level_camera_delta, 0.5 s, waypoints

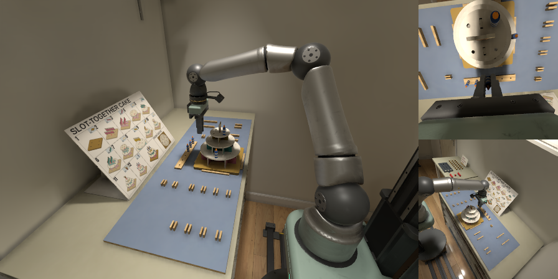R -49 370 721, 0 100 0, -26 0 -97, 11. Base. Camera 518, -2 50 86, 100 3 0

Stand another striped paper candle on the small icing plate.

R585429497499499500490
